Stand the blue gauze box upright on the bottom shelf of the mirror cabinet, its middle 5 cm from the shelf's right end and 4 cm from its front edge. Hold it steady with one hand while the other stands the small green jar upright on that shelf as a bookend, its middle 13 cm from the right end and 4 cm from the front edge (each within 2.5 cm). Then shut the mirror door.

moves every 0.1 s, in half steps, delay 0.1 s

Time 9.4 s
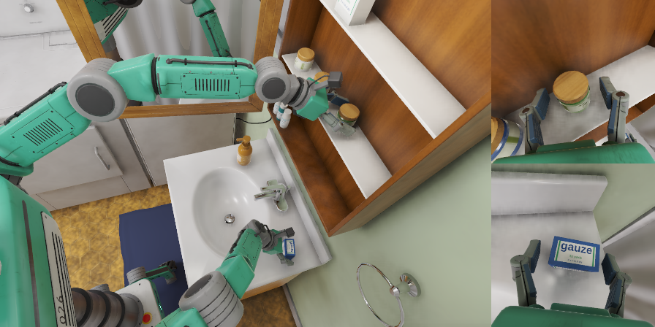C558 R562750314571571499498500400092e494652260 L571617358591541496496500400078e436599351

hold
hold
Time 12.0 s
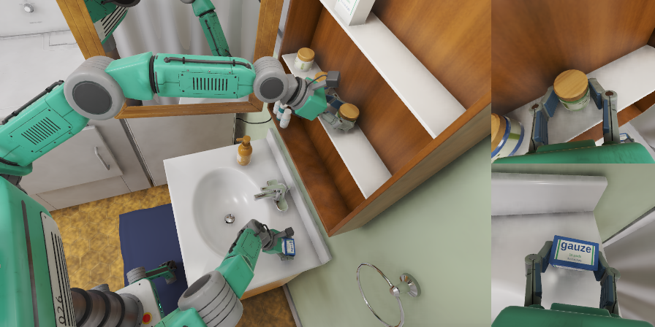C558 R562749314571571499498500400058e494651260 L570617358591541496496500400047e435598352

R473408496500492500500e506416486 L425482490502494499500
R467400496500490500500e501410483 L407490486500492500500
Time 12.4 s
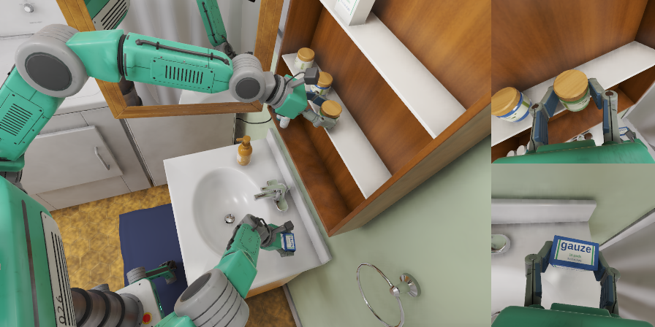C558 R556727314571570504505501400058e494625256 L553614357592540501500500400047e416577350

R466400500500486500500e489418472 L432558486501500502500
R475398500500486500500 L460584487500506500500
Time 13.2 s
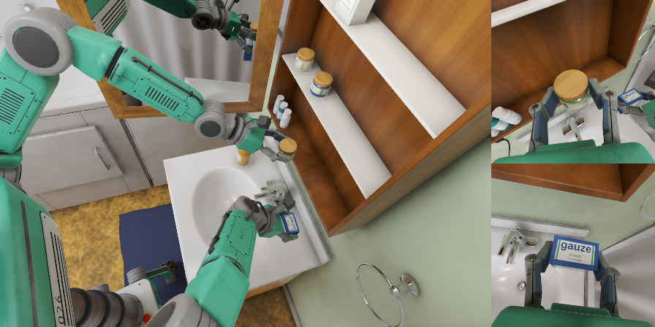C558 R549683315569571516523500403058e488593240 L540651352591541491491500400047e418586365

R513400502500496500500e498476469 L495570491500508500500
R511410503500496500500e500484475 L496546493
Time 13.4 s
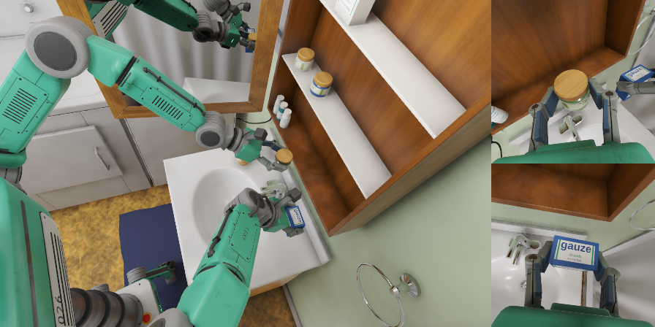C558 R551672316569571518525500403058e487590236 L540661352591541488487500401047e421591369

R511426501e501490483 L496516495500502500500
R506450498e503498491
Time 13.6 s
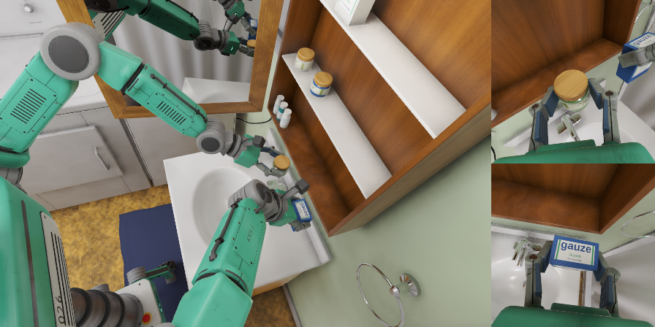C558 R552664316568571518526500403058e487588234 L540665351591540487486500401047e422592370

R501474497
L499496498
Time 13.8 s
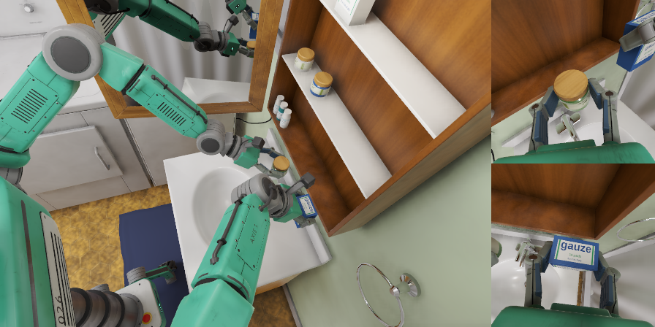C558 R553658316568571519526500403058e486587232 L539665351590541487486500401047e422593370

R497498499500498500500
hold
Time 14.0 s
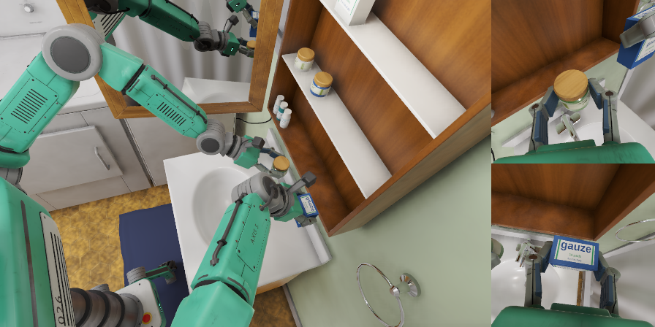C558 R553658316568571519526500403058e486587232 L539665351590541487486500401047e422593370

hold
hold
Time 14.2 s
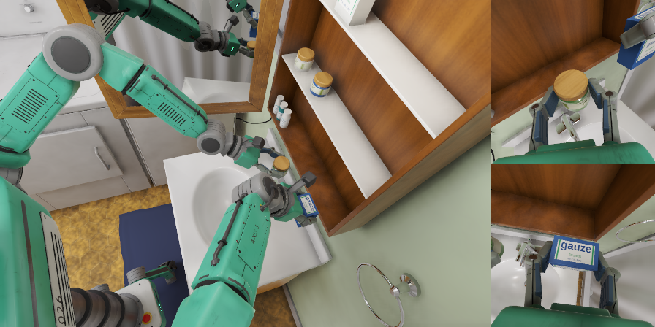C558 R553658316568571519527500404058e486587232 L539665351590541487486500401047e422593370

hold
L499494496
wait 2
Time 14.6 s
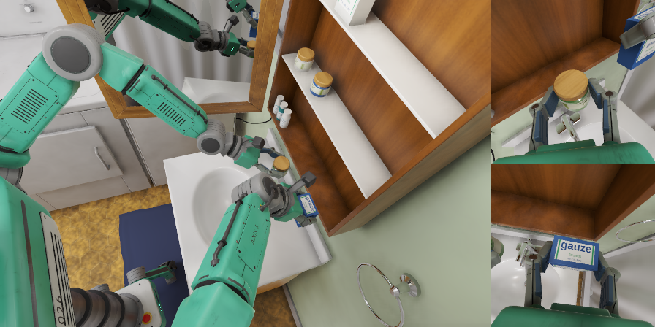C558 R553658316568571519527500404058e486587232 L540665351590541487486500401047e422593370

hold
R525500505
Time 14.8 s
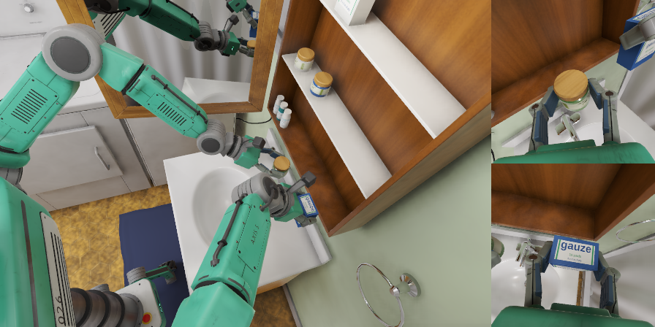C558 R553658316568571519527500404058e486587232 L540665351590541487486500401047e422593370

R552502513
R566506517 L499496498
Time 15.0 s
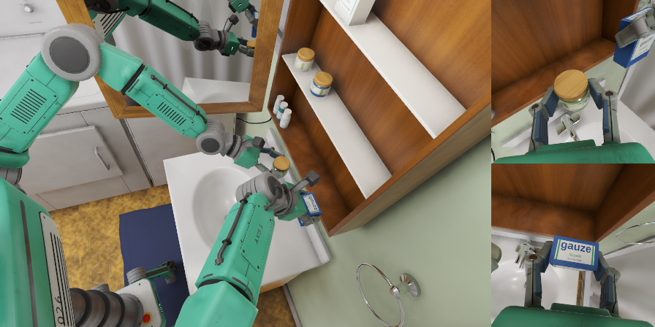C558 R556659317568571519527500404058e487589233 L539665351590541487486500401047e422593370

R569506518501500497500
R564504515
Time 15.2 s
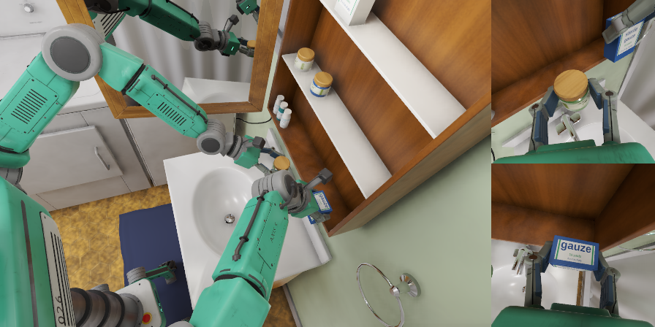C558 R564660320568571519527500404058e490594235 L540665351590541487486500401047e422593370

R557502513e528562527 L501496496
R545504511e524558524 L529502491
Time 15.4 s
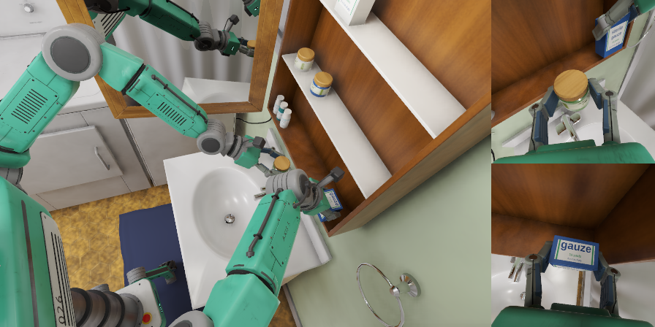C558 R572661322568571519526500404058e493599238 L540665351590541487486500401047e422593370

R533508506 L562510484
R520512504 L581514483
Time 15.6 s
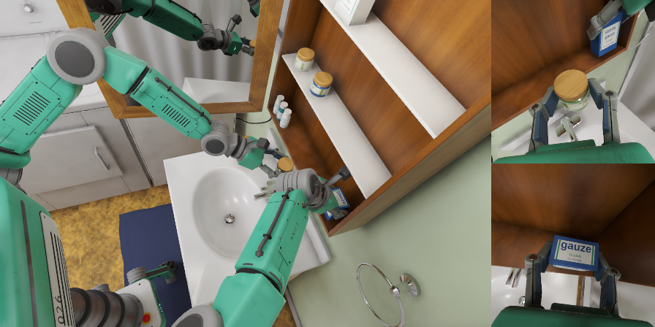C558 R577662323568571519527500404058e496606241 L547666350590541487485500401047e427597368

R506514500 L584512480
R499506496 L574508481
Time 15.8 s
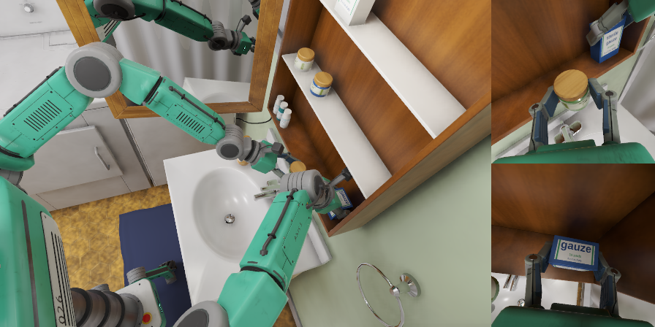C558 R579664324568570519527500404058e496608242 L557668348590541486485500401047e433604365

L563506482
L553506483
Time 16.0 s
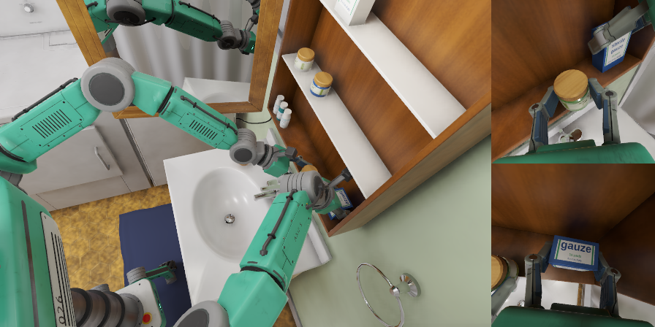C558 R579664324569570519527501404058e496608242 L562669346590541487485500401047e436607363

L545508483502498499500
L529510486
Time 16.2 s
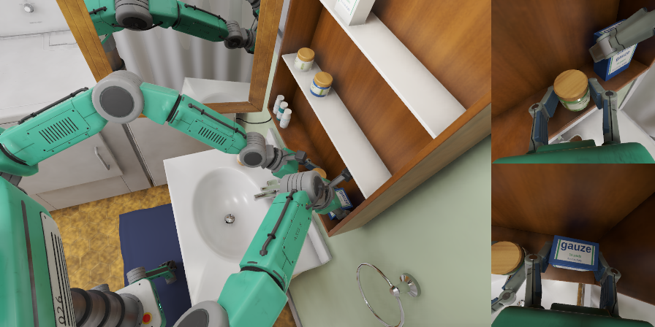C558 R578664324568570519527501404058e496608242 L568670345590541487486500401047e440613360

L513512489
L503506495
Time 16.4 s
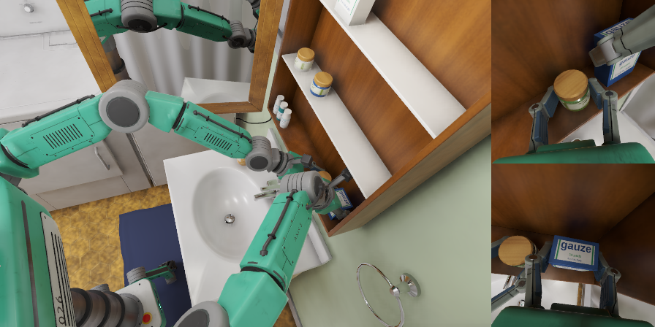C558 R578664324568570519527501404058e496608242 L572672343590541488486501401047e443617357

hold
hold
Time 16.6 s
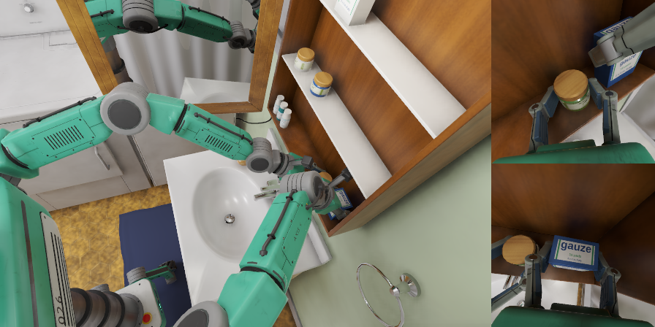C558 R578664324569570519527501404058e496608242 L572672343591541488486500401047e443618357

L497498499500500500513
L497496499
hold
L493496498
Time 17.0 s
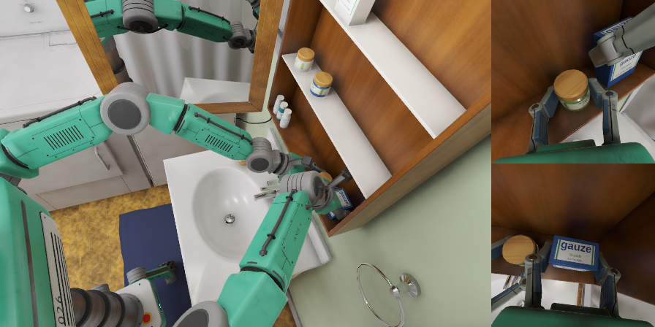C558 R578664324568570519527501404058e496608242 L572672343590541488486500401048e443618357

L469494502
L443492506
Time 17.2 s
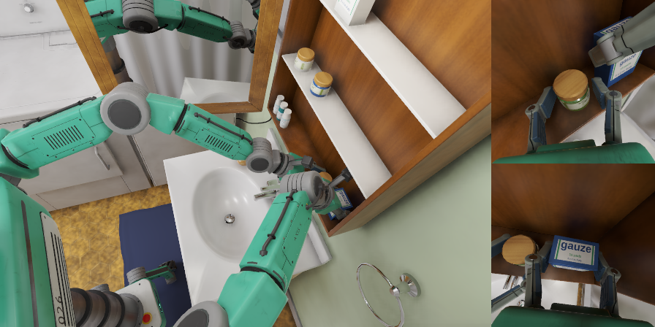C558 R578664324568570519527501404058e496608242 L571672343590541487486500401060e443617357

L427492509
L425494507
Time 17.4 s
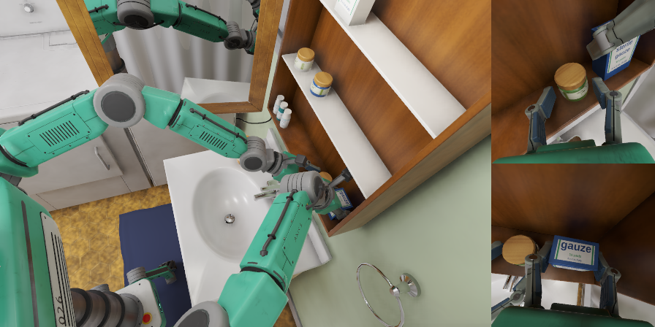C558 R578664324568570519527501404058e496608242 L566672344591541488486500401060e440611359

L435496506
L447496504
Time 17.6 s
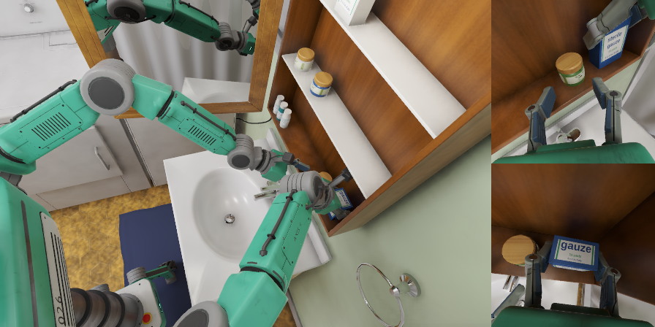C558 R578664324569570519527501404058e496608242 L556671345591540488486501401060e434602362

L470496503
hold
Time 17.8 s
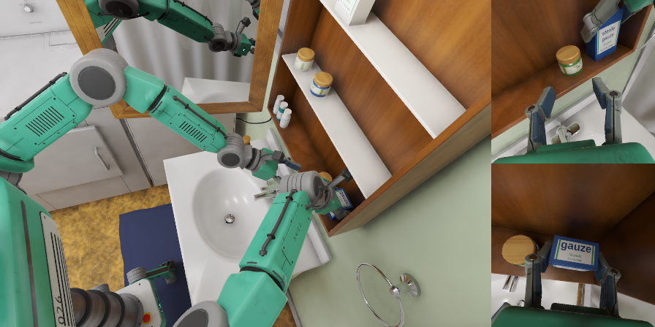C558 R578664324569570519527500404058e496608242 L551671346591540488486500401060e432600363

L499498496
hold
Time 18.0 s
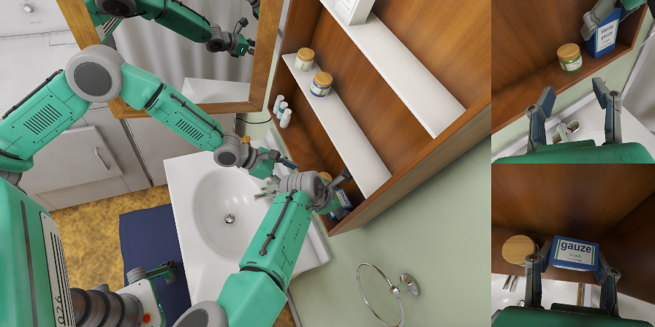C558 R578664324568570519527500404058e496608242 L550671346591541488486500401060e432600364

R497500497500500500514 L494498500
R497498497 L472504511501494502500
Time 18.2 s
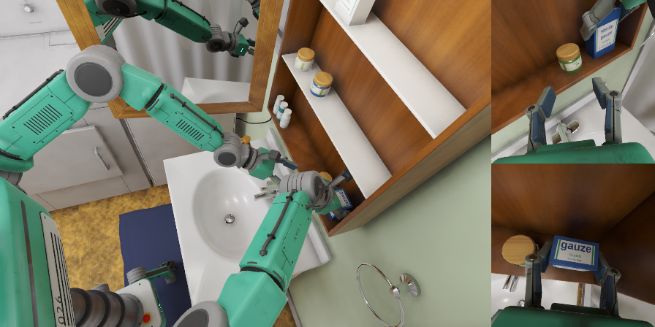C558 R578664324568570519527501404058e496608242 L550671346591541488486500401060e431600364

R497496499 L446512521499488504500
L425516528500486506500
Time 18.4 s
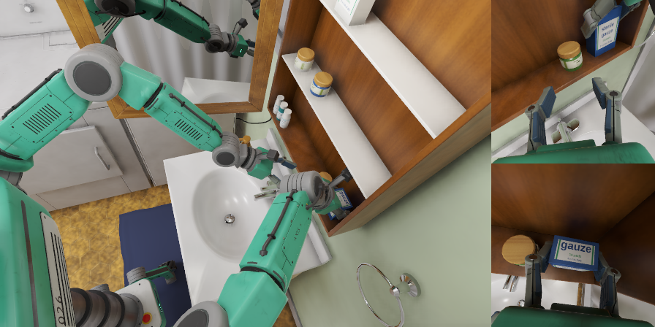C558 R579664324568570519527500404058e496608242 L546672348590542490489500401060e429596362

R491496497 L414520534500482506500
R465494488 L412520534500480506500
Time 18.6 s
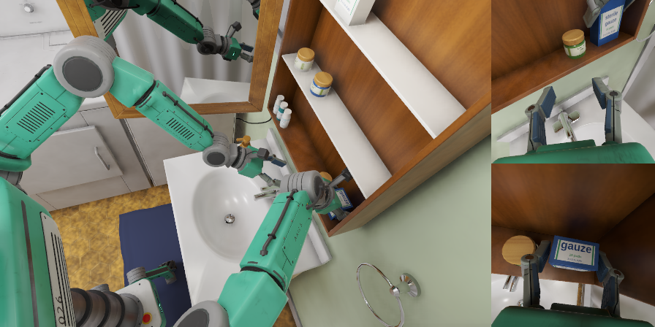C558 R578664324568570519527500404072e496607242 L538675352590544495495500400060e426591361

R439492480 L412522534498480507500
R422490472e479448475 L410522535498482507500
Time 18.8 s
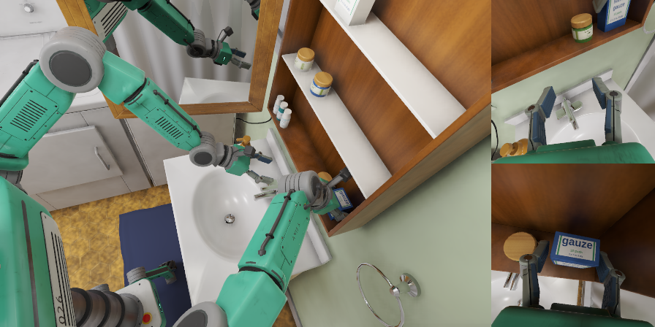C558 R576664323568570519527500404072e495605241 L531677355589545501501500400060e424589360

R418494467499502498500e476448476 L410522535501482508500
R421500456500506494500e468446479 L413522536501480508500
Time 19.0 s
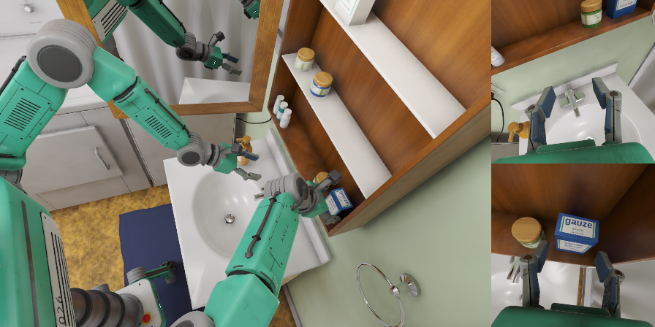C558 R565663319569570519527501404072e491594236 L519680360587548508509499400060e420584359

R425504444501510491500 L415522536500480506500
R432510431500512487500 L416522533500482506500
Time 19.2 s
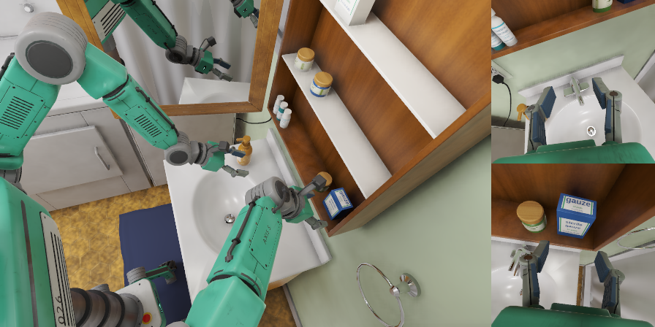C558 R557663314572567518524500403072e486587234 L509683364585550514517499401060e418582359

R437514421501514483500e456458495 L422518531500482506500
R440516416503516482500e461466498 L433516528500484506500
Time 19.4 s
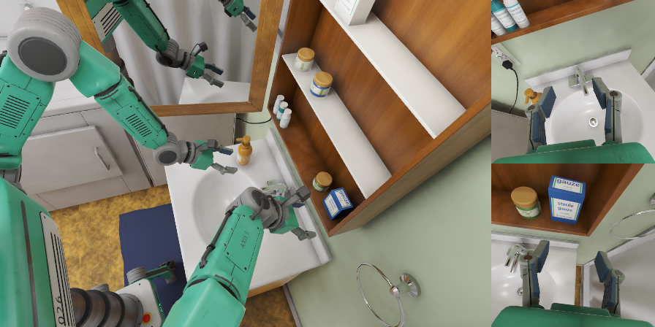C558 R551664309575564516521499402072e482584233 L502684367584552518521500402060e417581359

R442516416503518482500e465474503 L450512520499488504500
R445516419501518483500e469482508 L472506511
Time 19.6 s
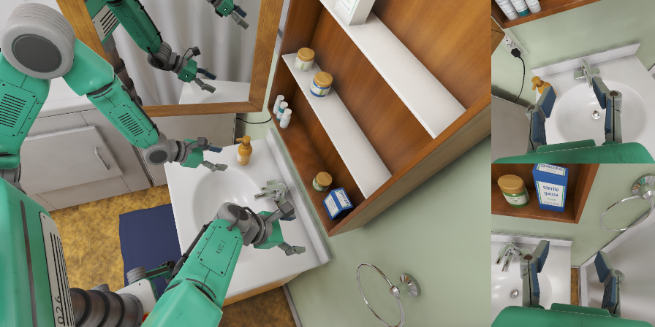C558 R543667297581557511514500401072e475578232 L493687371581554524528500404060e415580359

R447514425501516483500e475488512
R454512435501514485500e481494514
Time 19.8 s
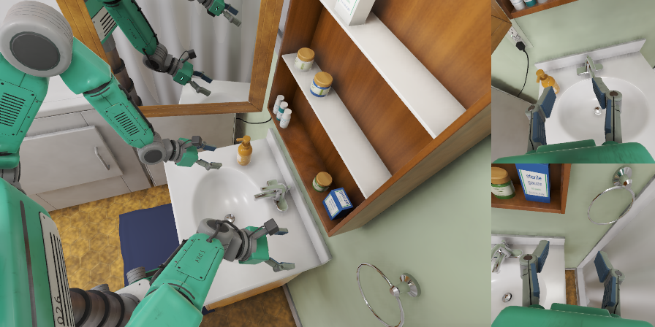C558 R538668291584553507509499400072e474576232 L491687372580554525530500405060e415580360

R465510448500512487500
R480504471 L499498496
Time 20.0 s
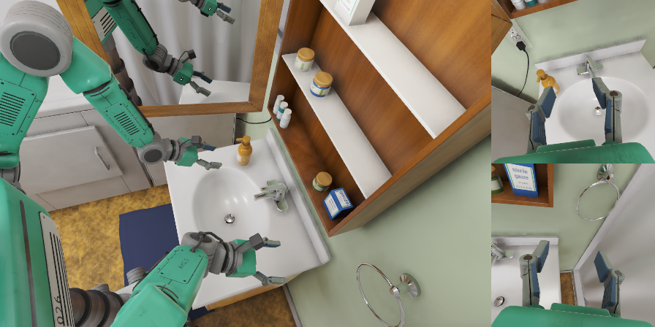C558 R533670284588548504504500400072e471575233 L491687372580554525530500405060e415580360

hold
hold
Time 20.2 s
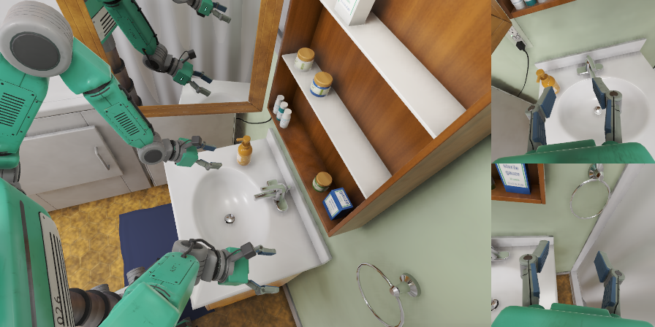C558 R531671280589545501502500400072e470575234 L491688372580554525530500405060e415580359

hold
hold
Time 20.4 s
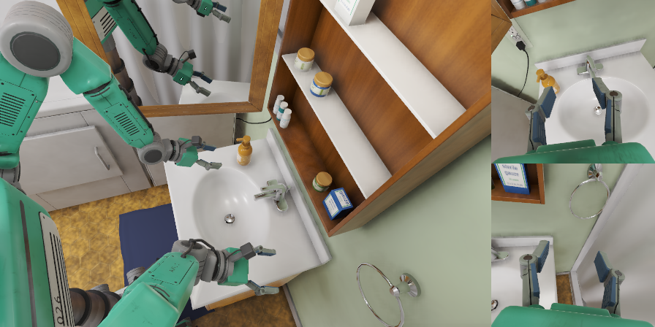C558 R531671280589546501501499400072e470575234 L491688372580554525530500405060e415580359

hold
Le498506513
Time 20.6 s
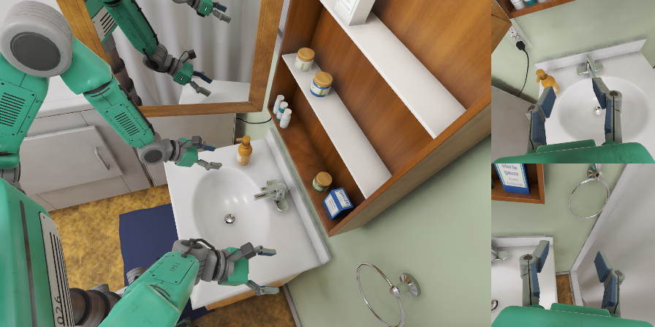C558 R531671280589546501501499400072e470575234 L491688372580554525530500405060e415580359

Le493508530
Le489512537
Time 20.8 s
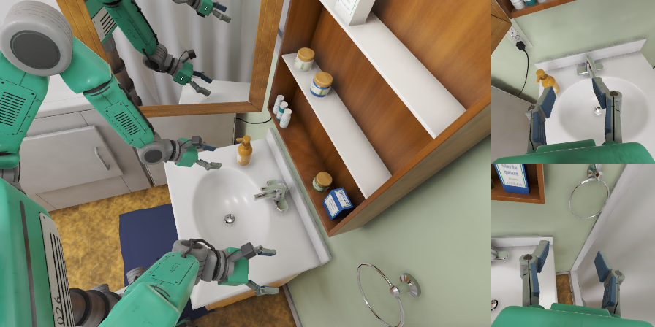C558 R531671280589546501501499400072e470575234 L491688371580555525530500405060e414580362

L485500500501504502460e482510542
L454508500499512509460e463502550
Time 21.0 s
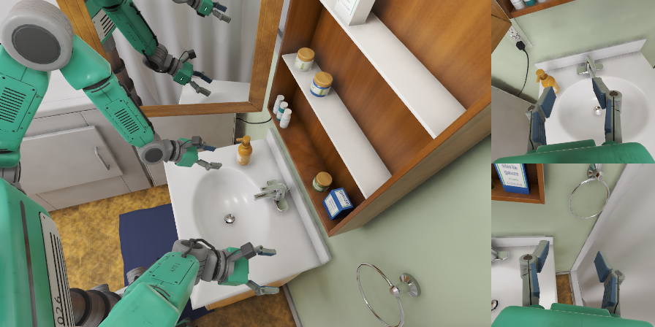C558 R531671280589546501501499400072e470575234 L490688372580555524529500404060e412581367

L422514500499520515460e445496558
L404518501499526517500
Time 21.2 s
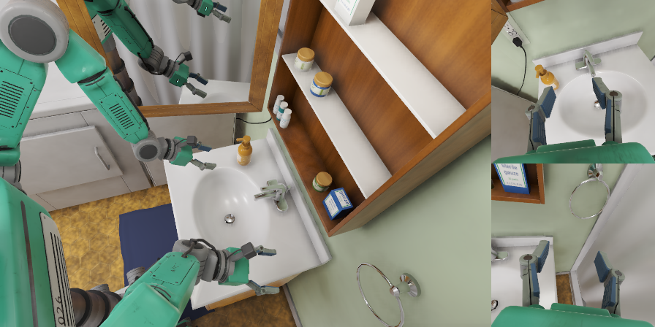C558 R531671280589546501501499400072e470575234 L482690372578560518522501402047e405580373

L396522502498528520460
L394526502498530520477
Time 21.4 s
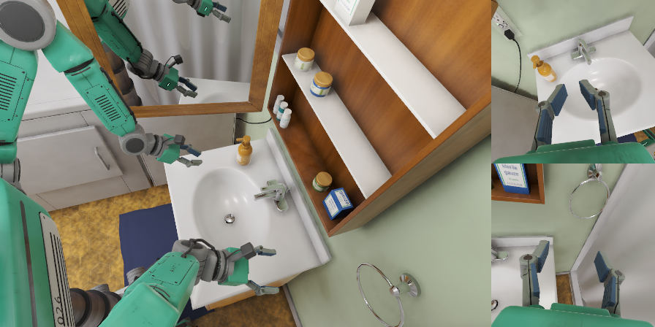C558 R531671280589546501501499400072e470575234 L471693372575565510511502401020e397580380

L397528506499528515500
L398532510498526507500
